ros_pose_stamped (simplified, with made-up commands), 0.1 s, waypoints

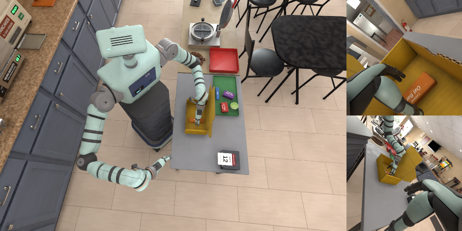R 474 -224 239, 2 18 -98, 9 98 18, 81, tips 13 -10 103, 18 89 104, 3 90 105. L 397 174 39, 1 0 -100, -65 76 0, 73, tips 13 3 105, 18 -82 105, 3 -82 105. Base. Camera 600 -229 1171, -29 25 -93, 70 71 -3
right_pose: {position: {x: 0.4737, y: -0.2244, z: 0.2386}, orientation: {x: 0.045, y: 0.995, z: 0.089, w: 0.004}}
right_gripper: {position: 0.0806}
right_thumb: {thumb_x: 0.0126, thumb_y: -0.0103, thumb_z: 0.1033}
right_index: {index_x: 0.0178, index_y: 0.0890, index_z: 0.1043}
right_middle: {middle_x: 0.0034, middle_y: 0.0896, middle_z: 0.1053}
left_pose: {position: {x: 0.3974, y: 0.1736, z: 0.0393}, orientation: {x: -0.344, y: 0.939, z: 0.000, w: 0.003}}
left_gripper: {position: 0.0729}
left_thumb: {thumb_x: 0.0129, thumb_y: 0.0035, thumb_z: 0.1045}
left_index: {index_x: 0.0177, index_y: -0.0821, index_z: 0.1054}
left_middle: {middle_x: 0.0033, middle_y: -0.0820, middle_z: 0.1054}
base: {forward: 0.0000, left: 0.0000, turn_left: 0.000}

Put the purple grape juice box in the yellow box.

right_pose: {position: {x: 0.4730, y: -0.2237, z: 0.2391}, orientation: {x: 0.048, y: 0.995, z: 0.088, w: 0.003}}
left_pose: {position: {x: 0.3793, y: 0.1876, z: 0.0792}, orientation: {x: -0.348, y: 0.938, z: -0.003, w: 0.004}}
left_gripper: {position: 0.0737}
left_thumb: {thumb_x: 0.0129, thumb_y: 0.0034, thumb_z: 0.1045}
left_index: {index_x: 0.0177, index_y: -0.0823, index_z: 0.1054}
left_middle: {middle_x: 0.0033, middle_y: -0.0825, middle_z: 0.1053}
base: {forward: -0.0004, left: -0.0003, turn_left: 0.000}
